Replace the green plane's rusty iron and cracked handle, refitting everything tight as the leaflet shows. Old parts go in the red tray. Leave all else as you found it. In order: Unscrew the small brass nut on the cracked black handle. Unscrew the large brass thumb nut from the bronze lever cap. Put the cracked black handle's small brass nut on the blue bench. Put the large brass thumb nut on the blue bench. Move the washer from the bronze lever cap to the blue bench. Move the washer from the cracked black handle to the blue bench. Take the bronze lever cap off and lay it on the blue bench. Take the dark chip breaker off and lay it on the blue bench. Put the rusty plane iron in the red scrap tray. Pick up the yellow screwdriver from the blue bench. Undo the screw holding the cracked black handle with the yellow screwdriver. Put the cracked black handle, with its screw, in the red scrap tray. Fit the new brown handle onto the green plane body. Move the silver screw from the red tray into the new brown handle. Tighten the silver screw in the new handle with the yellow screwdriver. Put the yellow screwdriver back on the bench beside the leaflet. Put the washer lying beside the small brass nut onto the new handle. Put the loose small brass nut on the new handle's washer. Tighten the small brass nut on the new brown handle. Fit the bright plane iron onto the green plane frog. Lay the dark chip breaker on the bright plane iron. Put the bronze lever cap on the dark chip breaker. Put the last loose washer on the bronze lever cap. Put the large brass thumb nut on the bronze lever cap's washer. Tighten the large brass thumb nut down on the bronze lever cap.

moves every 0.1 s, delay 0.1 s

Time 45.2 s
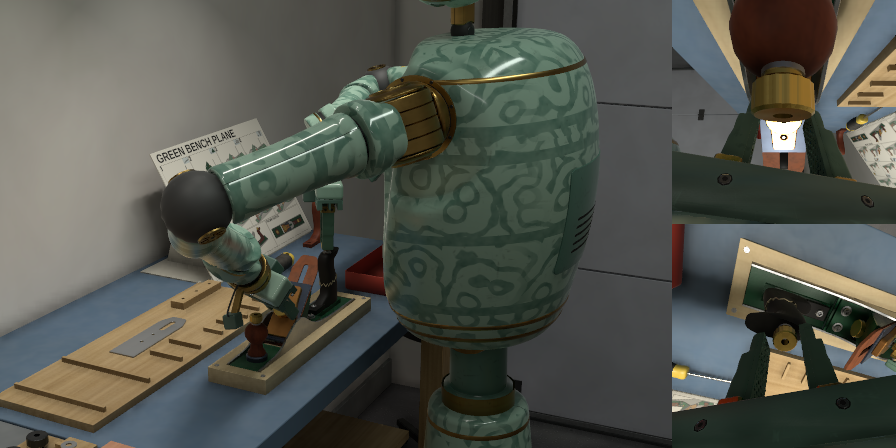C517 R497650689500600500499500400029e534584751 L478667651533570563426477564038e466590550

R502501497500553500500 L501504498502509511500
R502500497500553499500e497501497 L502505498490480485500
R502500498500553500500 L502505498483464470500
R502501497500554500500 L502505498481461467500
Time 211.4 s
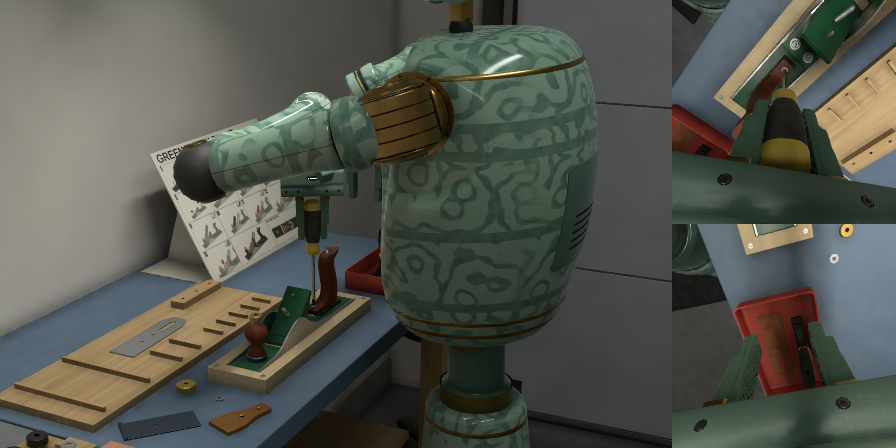C517 R516636720500600500411500546044e571569771 L490641677500600502400500495029e460592610

L504490501501501501500
L503490501501480500500
L503495501500455500500
L502499502499442500500
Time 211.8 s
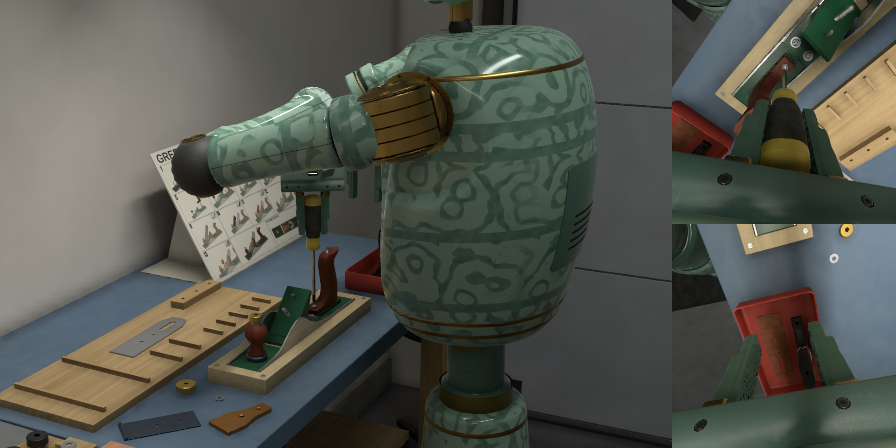C517 R516636721500600500411500546044e571569771 L490639677500600503401500486029e459589611

L502499503499440500500e500491505
L502499502500440500500
L503499501500441500500
L503499501500440500500
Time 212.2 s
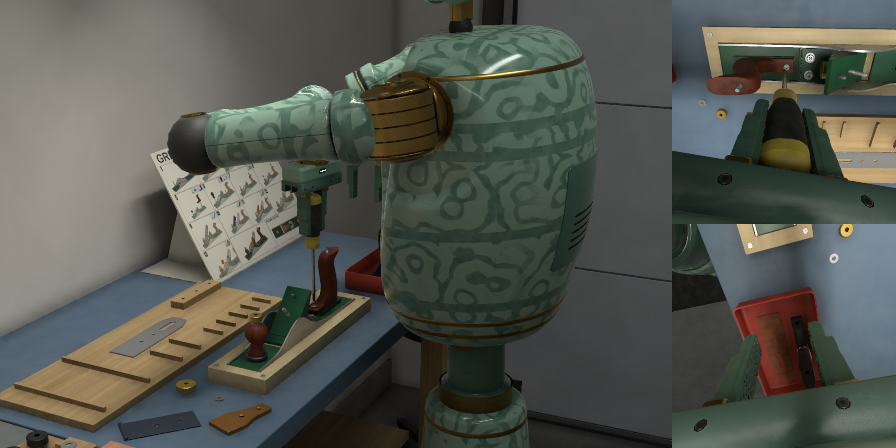C517 R516636721500600500411500546044e571569771 L490639677498600501445500417029e458581612

L502499501499440499500
L502499500499440499500e500495501
L502499500499440500500
L503500499499440500500
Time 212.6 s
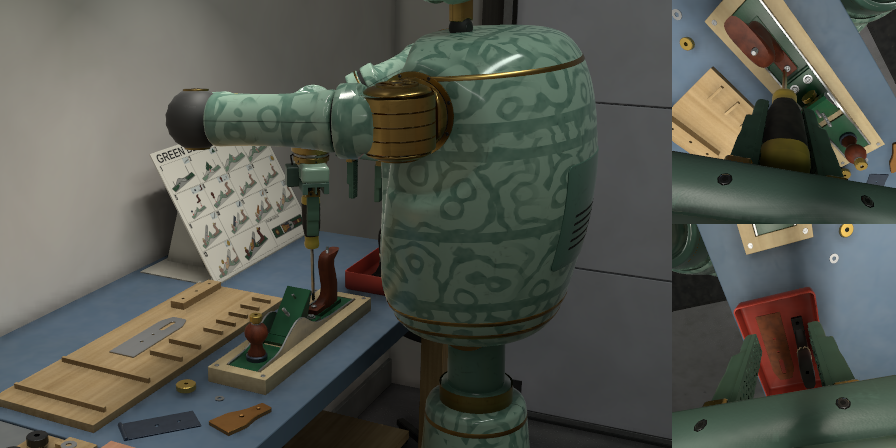C517 R516636721500600500411500546044e571569771 L489639677498600499528500404029e458572614

L503499500500440500500
L504499500500440500500
L504499500499440500500
L504500500499440500500e500498500
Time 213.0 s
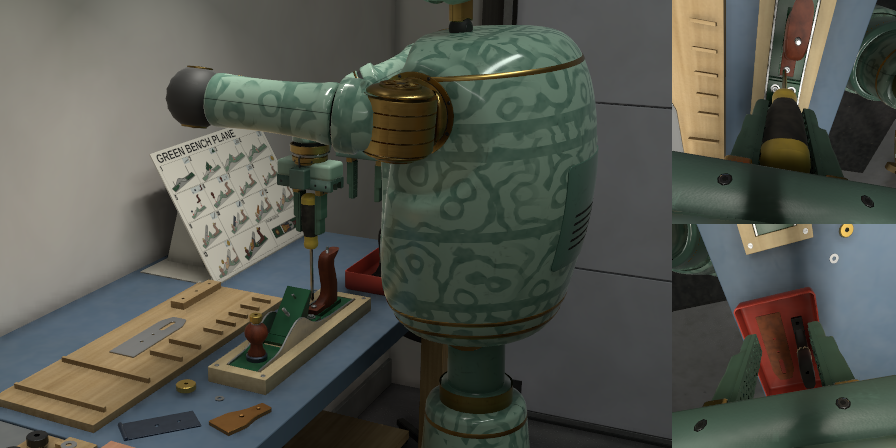C517 R516636720500600500411500546044e571569771 L489639677499600498591500458029e459564615

L504500500500440500500
L504500499500440500500
L504499499500440500500
L505500500499440500500
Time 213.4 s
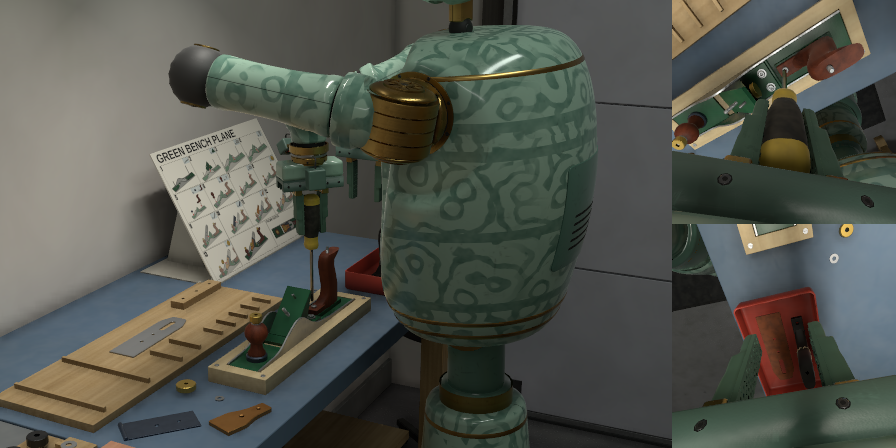C517 R516636720501600500411500546044e571569771 L489639676501600498591500542029e461556616

L505500501499439500500
L505500501500440500500
L505500501500444500500
L505506501500464500500
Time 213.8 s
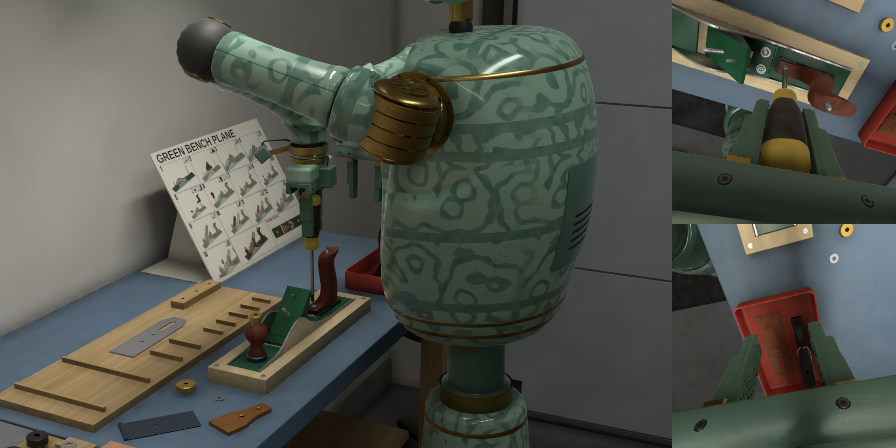C517 R516636721501600500411500546044e571569771 L490639676502600499526500596029e464547618

L503511501500490500500e491526500
L503509500501522501500
L502504500501545501500
L501502500501557501500
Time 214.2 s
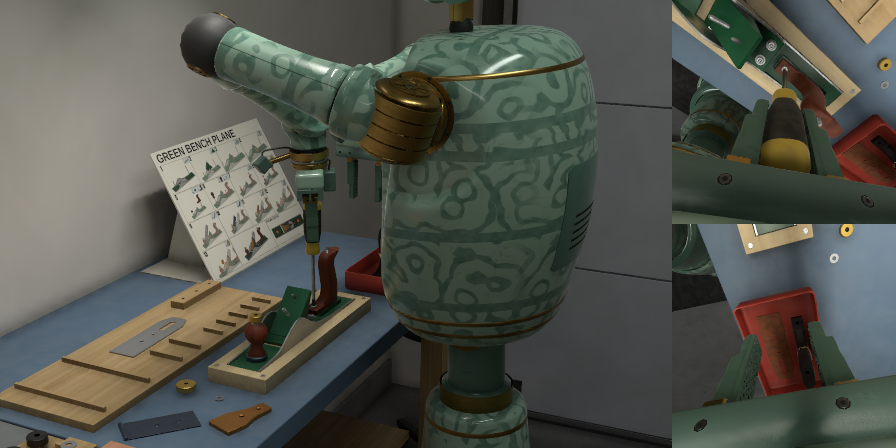C517 R516636721500600500411500546044e571569771 L490641676503600500508500600029e464547619

L500502501501560501500
L501502501501560501500
L501502501502560502500
L501502502502560502500
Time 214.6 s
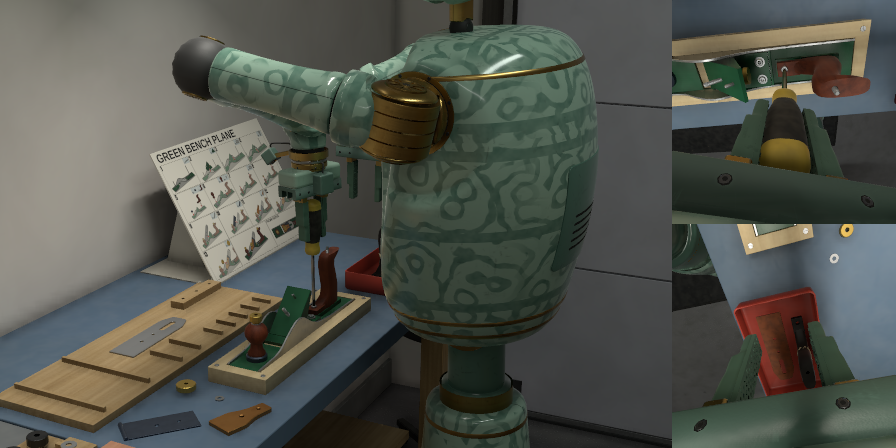C517 R516636720500600500411500546044e571569771 L490641676503600497579500562029e461555617

L501502502502561501500
L501502503502561501500
L501502503503558501500
L502502503503545501500
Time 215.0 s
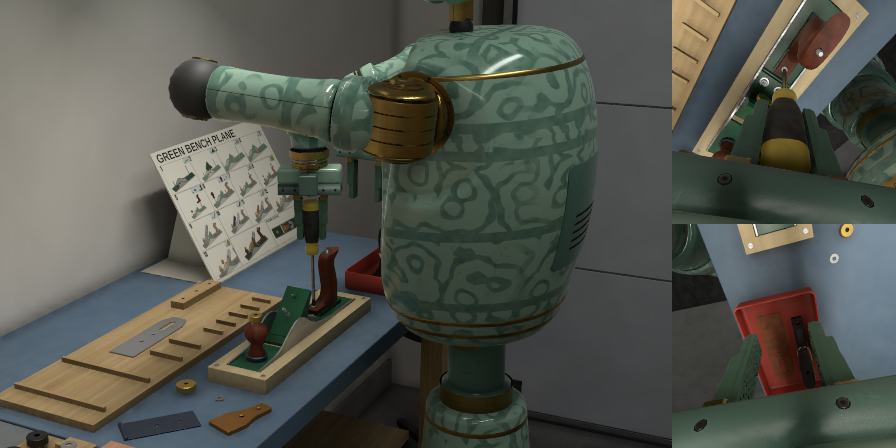C517 R516636720500600500411500546044e571569771 L489641676501600496598498482029e460563616

L502502503503531501500
L502500499500487500500
hold
L503500499
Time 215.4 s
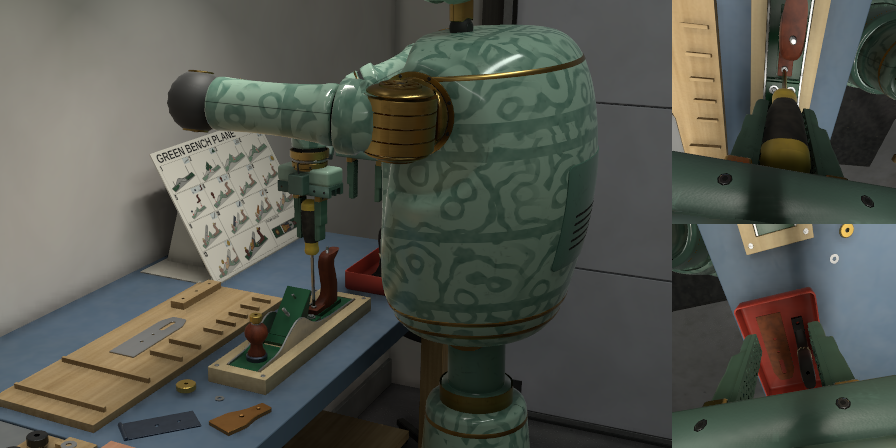C517 R516636720500600500411500546044e571569771 L489641676501600496587498452029e459566615

hold
hold
L503502501499506502500
L503504502500512503500
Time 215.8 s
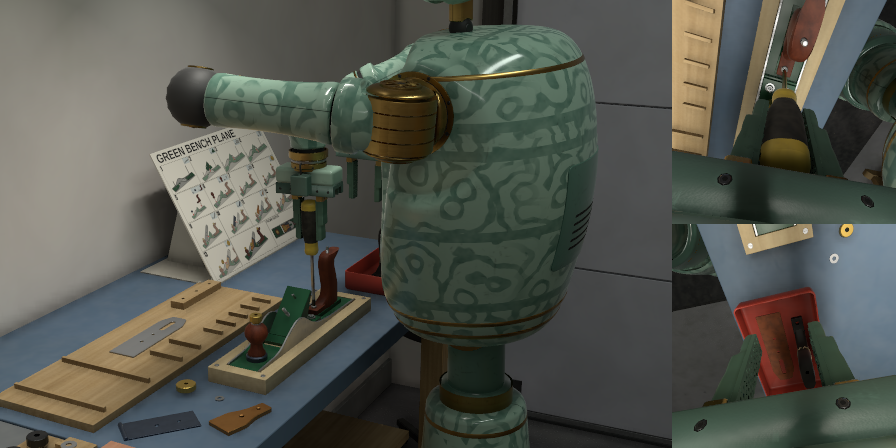C517 R516636721500600500411500546044e571569771 L489641676501600497592498460029e459565615

L503505501500515503500
L502505501501516502500
L501505501501516501500
L501505501501515501500
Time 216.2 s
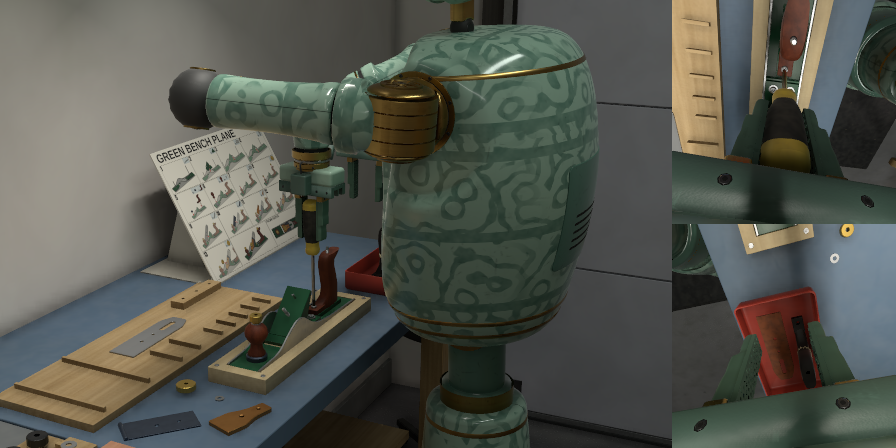C517 R516636720500600500411500546044e571569771 L489641676499600497583499444029e459566616

L502505501501511502500
hold
hold
hold
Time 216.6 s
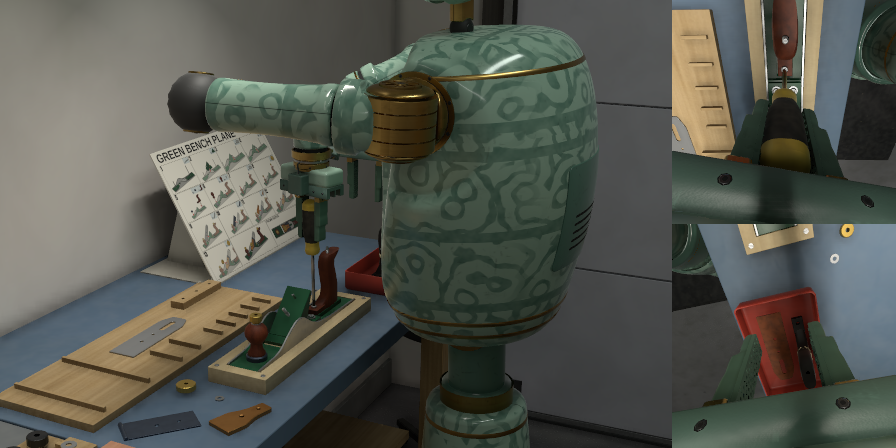C517 R516636720500600500411500546044e571569771 L489641676499600497575499434029e459567615

L501505501500497501500
L501503501500492502500
L502496501501492502500
L502487501501494502500
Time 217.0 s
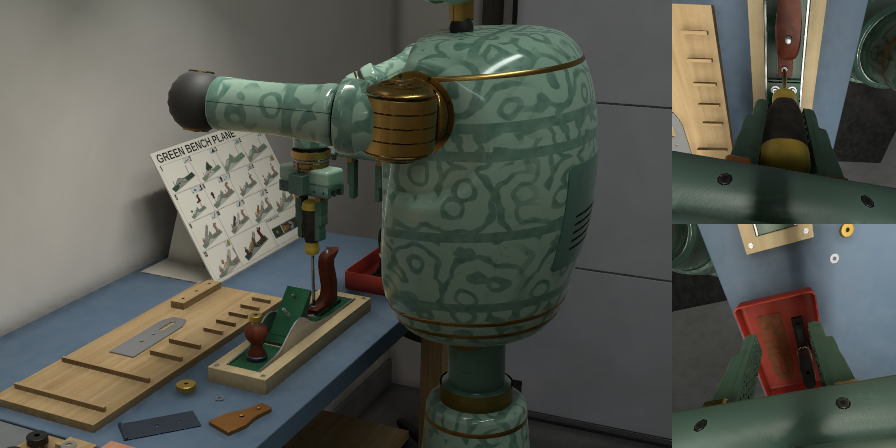C517 R516636720500600500411500546044e571569771 L489641676499600497580499440029e459566616

L503475500501488502500
L506467498501478501500
L508462495502464500500
L508459493502453498500
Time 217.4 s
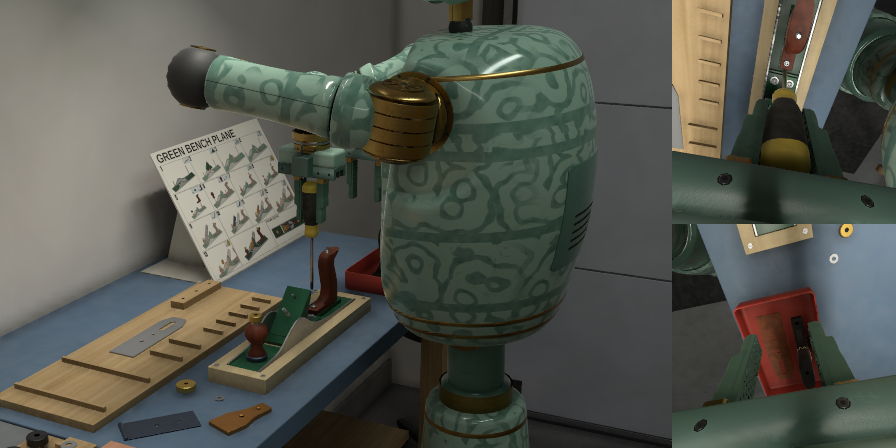C517 R516636721500600500411500546044e571569771 L489631676498600498592501460029e460557615

L505460492504448496500
L501463491506447494500e497485470
L497468491509449491500
L495475493512452488500
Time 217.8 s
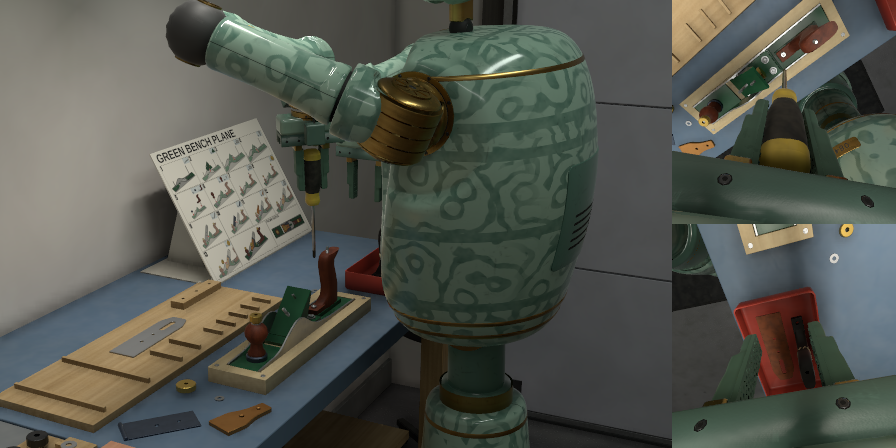C517 R516636721500600500411500546044e571569771 L489615672503600506595495532029e462540605

L495491501515459483500
R503500496500499500497 L496507511518466479500
R499498492497499502500 L496524519521475477500
R493494485492499504500 L496533523522481477500
